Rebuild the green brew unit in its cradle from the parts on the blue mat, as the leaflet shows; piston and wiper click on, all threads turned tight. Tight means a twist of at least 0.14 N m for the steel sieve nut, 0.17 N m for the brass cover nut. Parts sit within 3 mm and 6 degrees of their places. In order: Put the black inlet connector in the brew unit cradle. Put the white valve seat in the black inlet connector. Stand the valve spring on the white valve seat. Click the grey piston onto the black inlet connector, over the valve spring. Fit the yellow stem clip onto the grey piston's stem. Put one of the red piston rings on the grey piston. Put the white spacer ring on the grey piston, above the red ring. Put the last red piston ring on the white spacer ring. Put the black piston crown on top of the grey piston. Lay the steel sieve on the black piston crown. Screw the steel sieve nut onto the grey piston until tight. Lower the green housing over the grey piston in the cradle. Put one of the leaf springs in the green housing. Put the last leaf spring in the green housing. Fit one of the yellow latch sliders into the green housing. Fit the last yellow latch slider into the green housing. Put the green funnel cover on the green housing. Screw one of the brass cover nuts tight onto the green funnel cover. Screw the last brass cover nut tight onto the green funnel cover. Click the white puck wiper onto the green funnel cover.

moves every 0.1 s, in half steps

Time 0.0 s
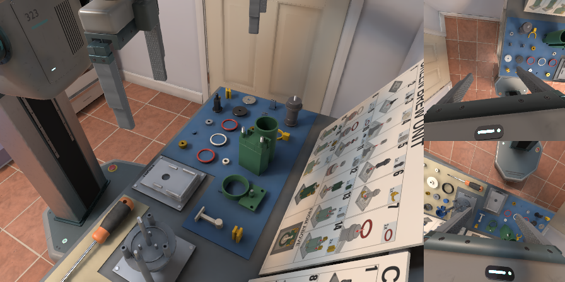C543 R466576358500600500527500596128e415523292 L526582451500600500473500404128e497526530

R498498501 L498498501
B501499494
B503498480
B505495461
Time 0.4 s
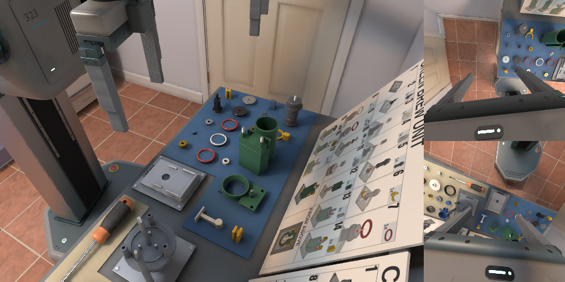C543 R464575354500600500530500595128e412523290 L527582445500600500470500405128e499526526

B507493446
B508492439
B509493439
B507494448
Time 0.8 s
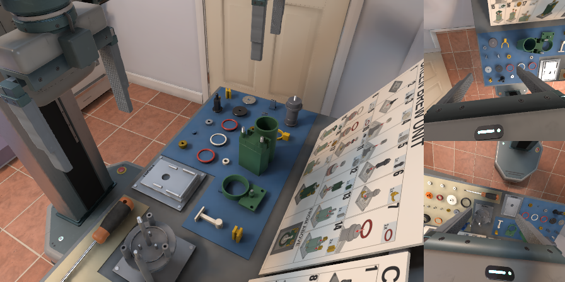C543 R451576336500600501544500590128e389523281 L527582417500600500456500410128e513526500

B505496463
B502498483
hold
hold
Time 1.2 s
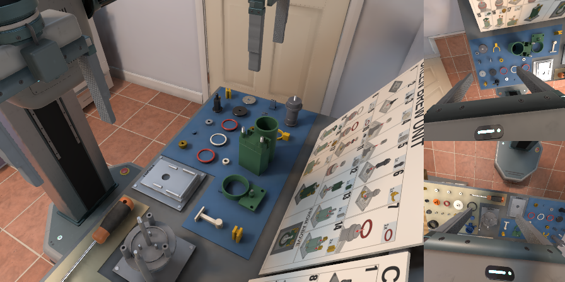C543 R445575330500600501550500587128e379523279 L526582405500600500450500413128e517526489

hold
hold
hold
hold
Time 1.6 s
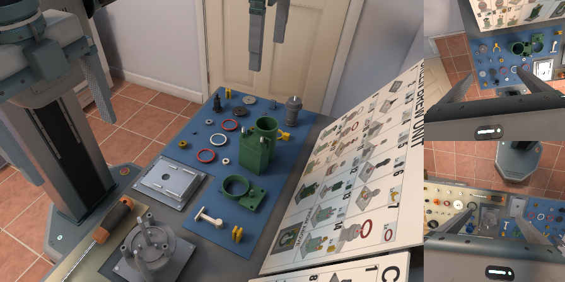C543 R445576330500600500550500587128e379523279 L526582405500600500450500413128e517526489

hold
hold
R500512508510526488460 L475524516500492500460
R500526515521550477460 L450548530500486500460
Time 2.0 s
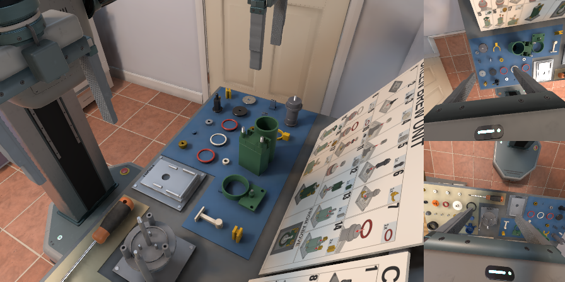C543 R445576330501600501552498585126e378523279 L526582406500600500451500413110e517526490

R499536518531570469460 L426572544500480500460
R499538520538576469460e404556471 L416578549500478500460
R500536523543576472460 L413582553500476500460
R502538523547576473500 L415584553499474502500e502530546
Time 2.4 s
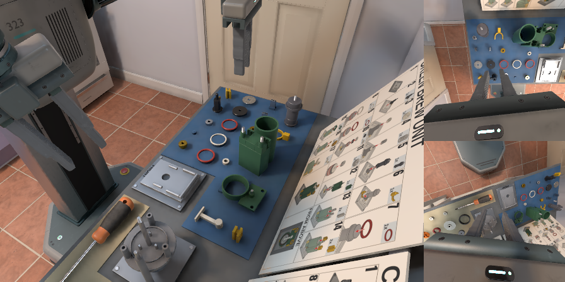C543 R445583334524595518582470549046e363532274 L511597414501600500464500407030e518531498

R502536523552574477500 L417582552499476502500e501528540
R502534521555572480500 L422578549499476502500
R500534521561568484500 L436568538500482500500
R500532521562564484500 L455556527500488500500
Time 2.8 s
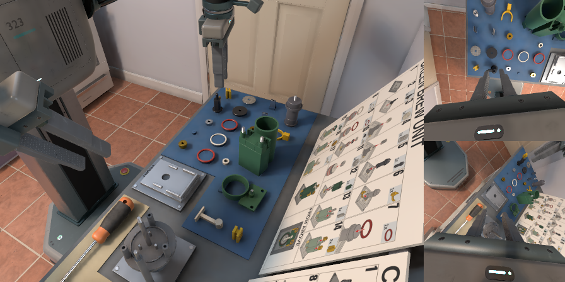C543 R446589337545583532588453500046e347543271 L499610421501600500476500403030e518536504

R499534518568562488500 L475536516499494502500
R499532520569558490500
R500534521574554494500
R500536523576550494500 L498500501
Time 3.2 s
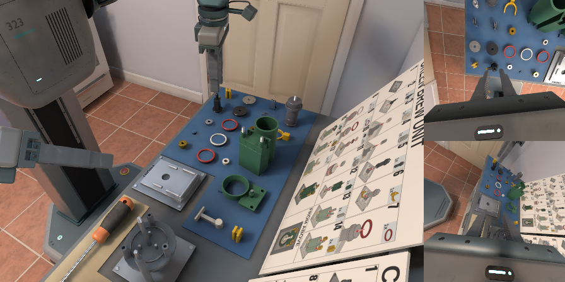C543 R446595341561565545578459453046e330555273 L497613422500600500478500403030e518538505

R504542524580548497500
R507548527580542497500
R518562532577536500500 L499498502
R525572536566528500500
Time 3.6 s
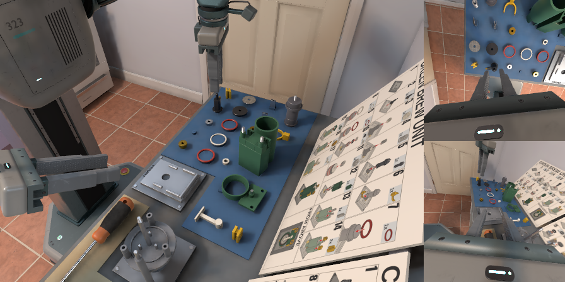C543 R448604345573542553563487423046e321562275 L497613422500600500477500403030e518538504

R530572535546518500500e550528485 Le499500502
R526560532525510501500e554524486
R517536521e542520491
hold
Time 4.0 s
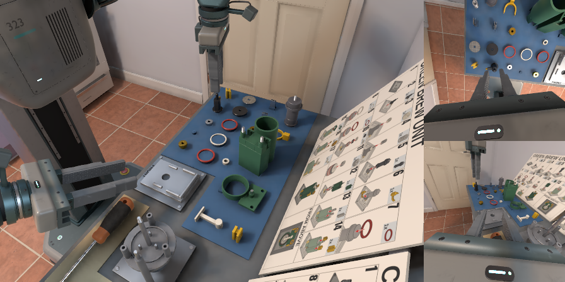C543 R452614349577534554558500419046e329567273 L497613422500600500477500403030e518538505

hold
hold
hold
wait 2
R499498504
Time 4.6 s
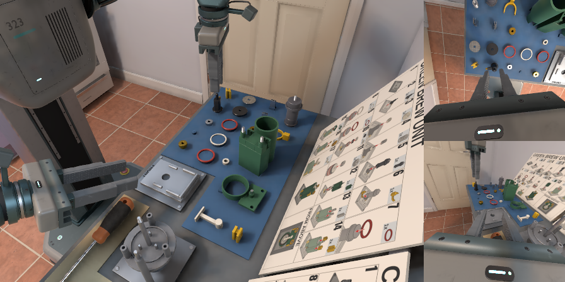C543 R452614349577535554558500418046e329567273 L497613422500600500477500403030e518538504

R496496505 L497498503
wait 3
L499498502
hold
hold
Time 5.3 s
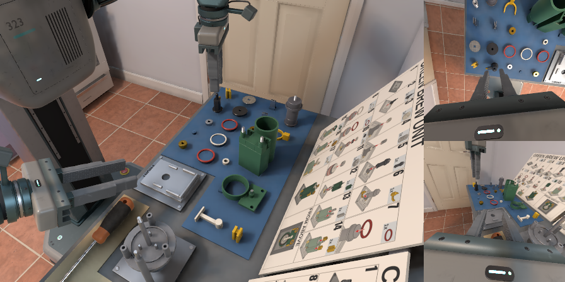C543 R452614350577535554558500418046e329568273 L497613422500600500477500403030e518538505

L500526500500502500500
L500552500501504498500
L500570500500506500500
L499566502
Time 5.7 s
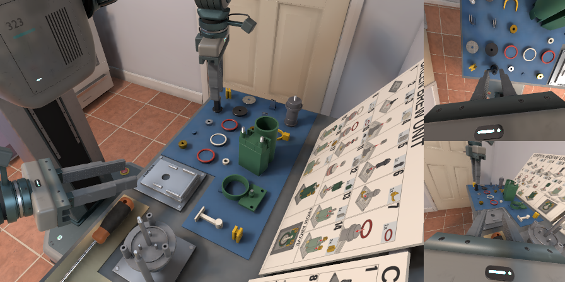C543 R452614350577535554558500418046e329568273 L497621422500600500475500403030e519542503

L499544502
Le501508496
hold
L498498501501500498478
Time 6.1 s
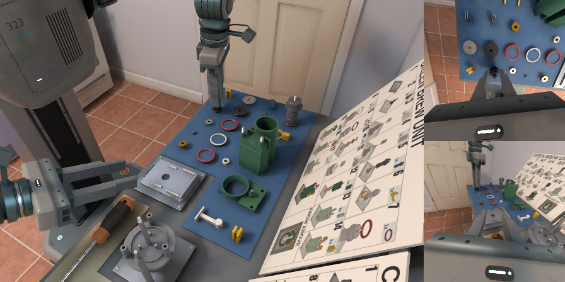C543 R452614350577535554558500418046e329568273 L497626422500600500475500403030e520545503

hold
L499498502
hold
hold
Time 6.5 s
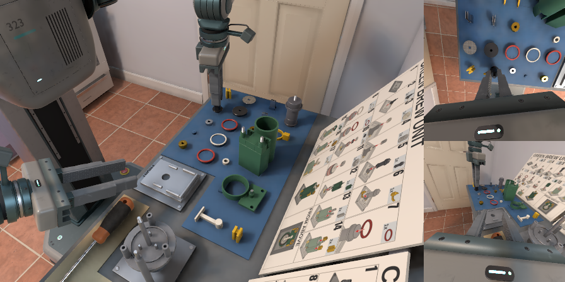C543 R452614350577535554558500418046e329568273 L497625422500600500475500403017e520544503

hold
L499496502
L499476502
L496456499500494500500
L489450480498472499500
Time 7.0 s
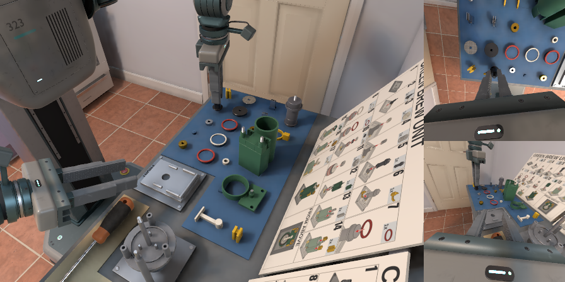C543 R452614350577535554558500418046e329568273 L497623422500600500475500403017e520543503

L478458461500446500500
L468476441500424500500e506472425
L464488434499412502500e504472416
L463496432498406499500
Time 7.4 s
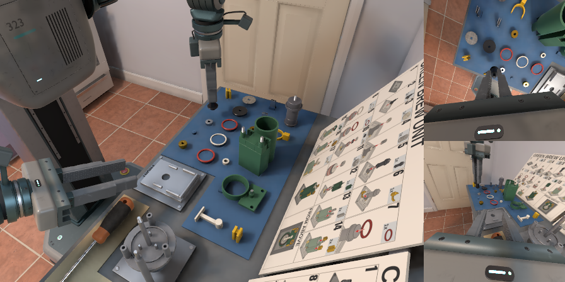C543 R452614350577535554558500418046e329568273 L493617414500600501512501401017e520538493

L463500432498406501500
L462500434498406499500
L463500432498406499500e495482414
L463498432498404499500e491482412
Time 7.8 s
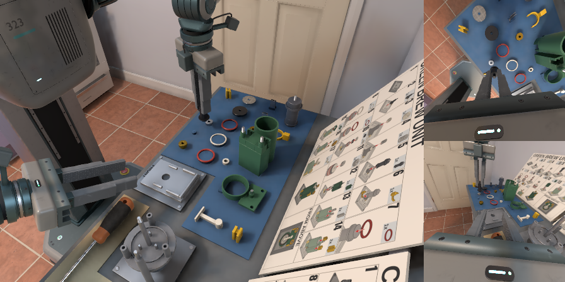C543 R452614350577535554558500418046e329568273 L487618402500600500562500421017e520535479

L463498432498404499500e487478413
L463498430498404499500e485482417
L463498432498406499500e482482416
L463498432498406501500e479486417
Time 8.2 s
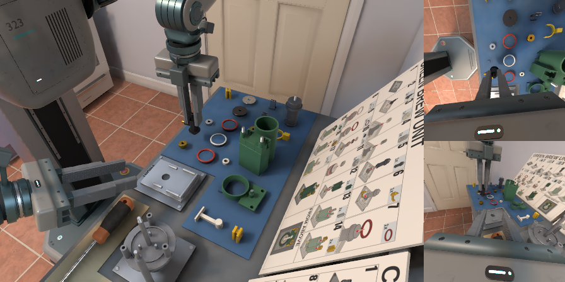C543 R452614350577535554558500418046e329568273 L482618390501600501594500465017e518531464

R501498504 L463498432498406501500e476482421
L465498432498404499500
L465498432498404499500
L463498432498404499500
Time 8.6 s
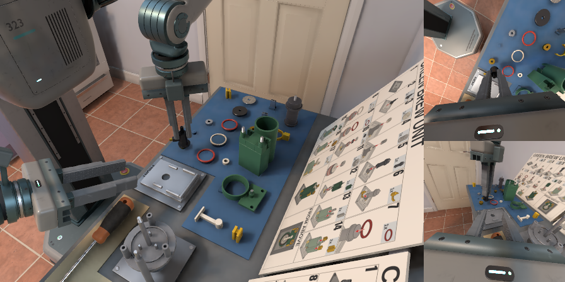C543 R452614350577535554558500418046e329568273 L476618378500600500598500519017e514528451

L463498432498406499500
L463498432498406499500
L464500434498408499500
L468506441500416500500e463490432
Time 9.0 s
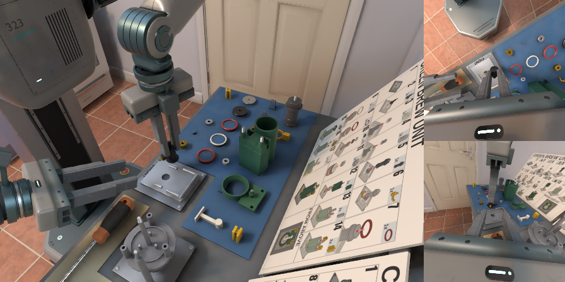C543 R452614349577535554558500418046e329568273 L471618368500600500578500562017e508525438

L473512453500432500500e468492443
L483512470498456499500
L491506487498478499500
hold
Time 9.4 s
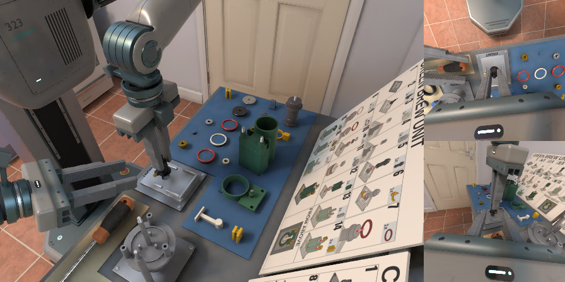C543 R452614349577534554558500418046e329568273 L466620360501600500550499587017e504524431

L499498502
hold
hold
L499504502500502500500
L499510502
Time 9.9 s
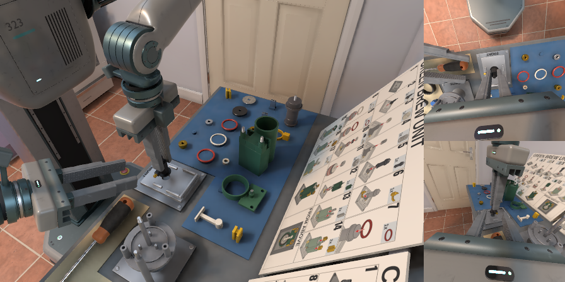C543 R452614349577535554558500418046e329568273 L466620360500600500549500587017e504524431

L499516502
L499516502
L499516504
L499514504
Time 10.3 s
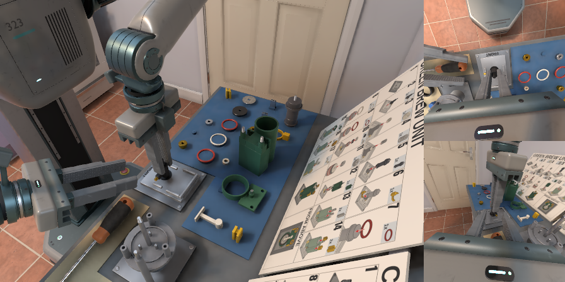C543 R452614349577535554558500418046e329568273 L467622360500600500550500587017e504526430

L499512504
hold
hold
hold
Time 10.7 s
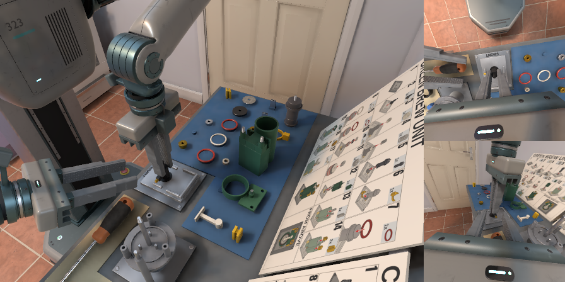C543 R452614349577535554558500418046e329568273 L467624360500600500550500587017e504527430

L499498502500502500510
hold
hold
hold
L499486504
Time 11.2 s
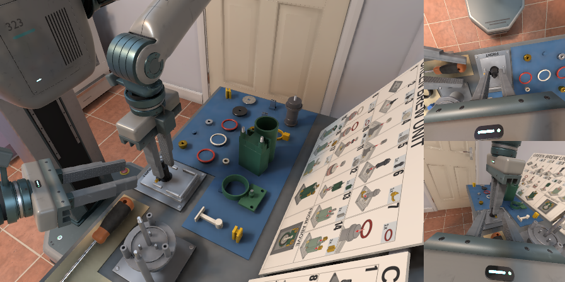C543 R452614349577535554558500418046e329568273 L467624360500600500550500586027e504527430

L499464504
L509444507498498499500
L524434511
L550452520500496500500
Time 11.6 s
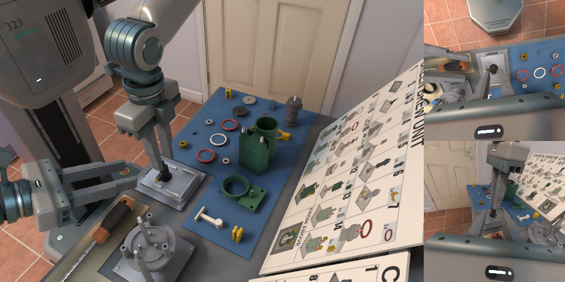C543 R452614349577534554558500418046e329568273 L467619360500600500550500587027e504523433

L579486528500494500500
L600518536500492500500
L612538539500490500500
L611542541500490500500
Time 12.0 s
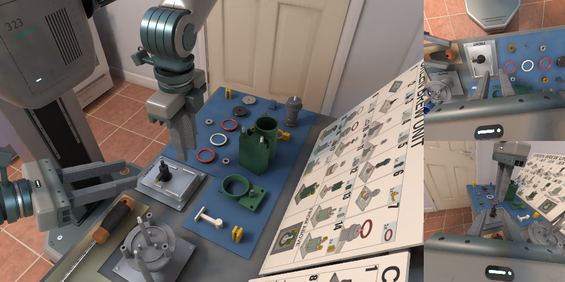C543 R452614350577535554558500418046e329568273 L482617365500600500546500589027e510525442

L607540540500490500500
L592540536500492500500
L572538526
L545530517501496498500
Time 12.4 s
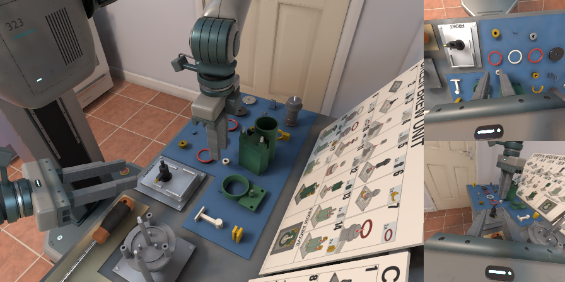C543 R452614350577535554558500418046e329568273 L499624371499600500542500591027e515531451

hold
hold
hold
hold
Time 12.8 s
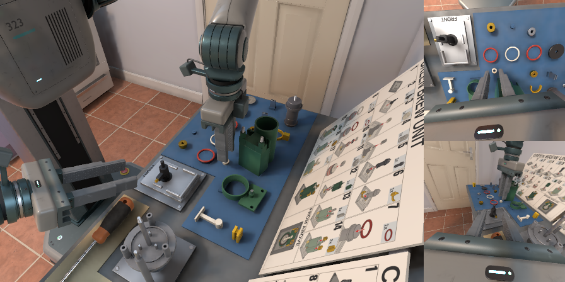C543 R452614350577535554558500418046e329568273 L501627372500600500541500591027e516533452

L499516502
L499530502
L497540503e503522490
L497534503e502518492
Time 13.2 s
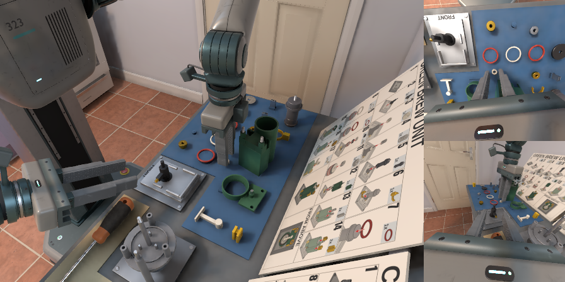C543 R452614350577535554558500418046e329568273 L501631372500600500541500591027e516535451

L497522503e502512494
Le501508496
L499502502
hold
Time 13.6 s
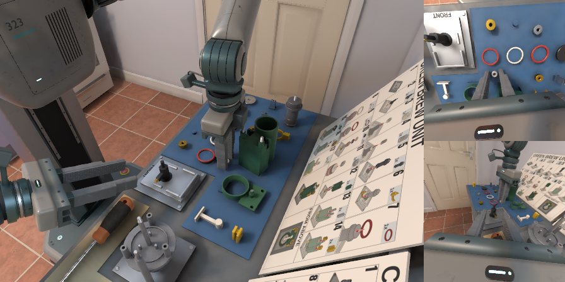C543 R452614350577535554558500418046e329568273 L501634372500600500541500591027e516536450

L499498502500500500483
L499498502
hold
hold
L499494502
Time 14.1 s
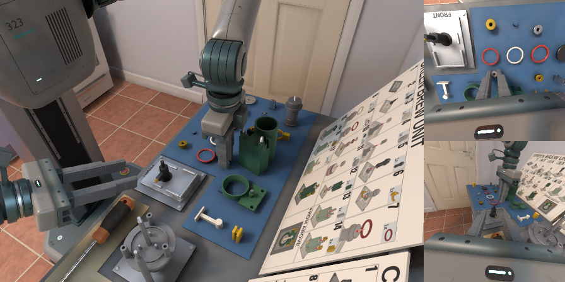C543 R452614350577535554558500418046e329568273 L501634372500600500541500591015e516536450

L499476502498500499493
L494452500
L465436492
L429432480
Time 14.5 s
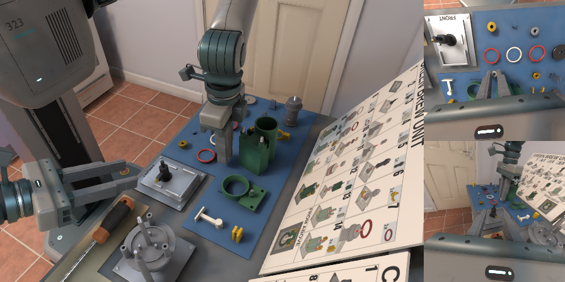C543 R452614350577535554558500418046e329568273 L500628371501600499541500591015e515533451

L394438469
L378442462e458454433
L372448461e453454429
L378452462e453460431
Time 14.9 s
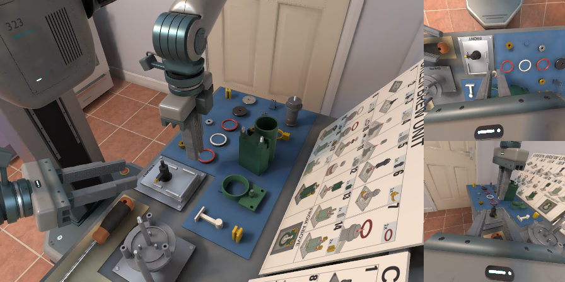C543 R452614349577534554558500418046e329568273 L482618365501600500541500591015e509525441

L396468469e459474439
L423484479e470488452
L453496489e483496470
Le494502486
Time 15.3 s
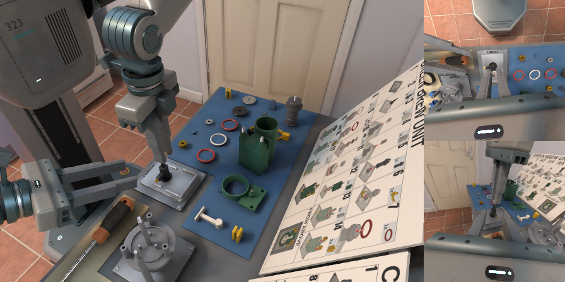C543 R452614349577534554558500418046e329568273 L467614360501600500541500591015e503521433

L494498500499500502500
hold
hold
hold
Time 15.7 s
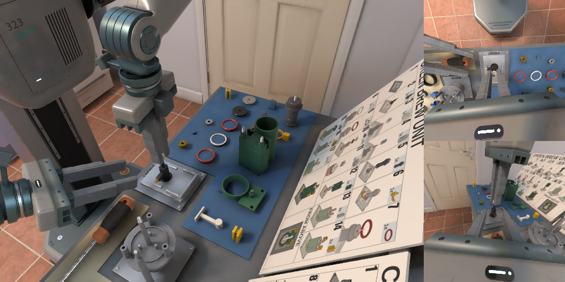C543 R452614350577535554558500418046e329568273 L467614360500600500541500591015e503521433

L499504502
L499512502
L499516502
L499516502
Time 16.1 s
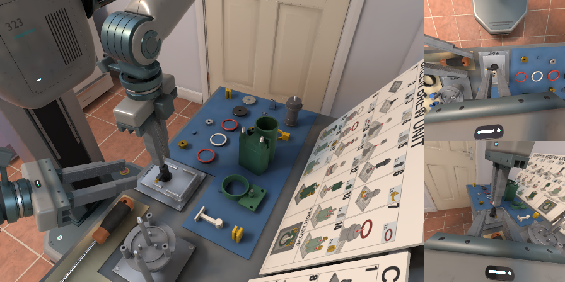C543 R452614349577535554558500418046e329568273 L467616360500600500541500591015e504522432

L499510504
L497506503
hold
hold
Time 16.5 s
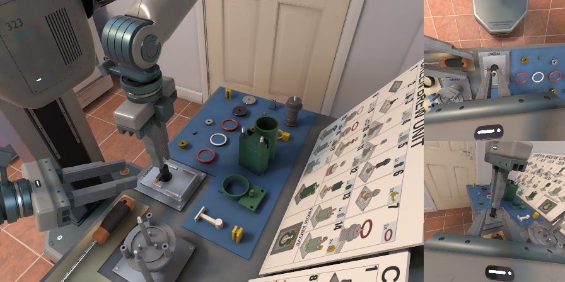C543 R452614350577535554558500418046e329568273 L466618360500600500541500591015e504523432

hold
hold
L499506504
L499512504
L499520502
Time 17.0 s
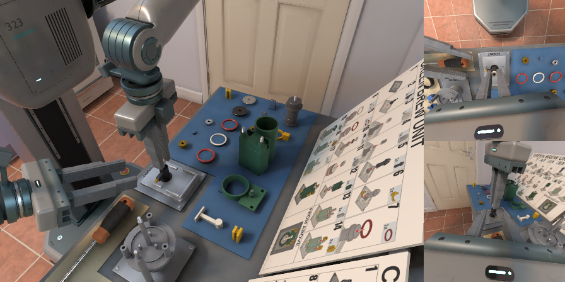C543 R452614350577535554558500418046e329568273 L466619360500600500541500591015e504523431

L499520502
L499514502
L499506502500500500510
L499500502500500500509
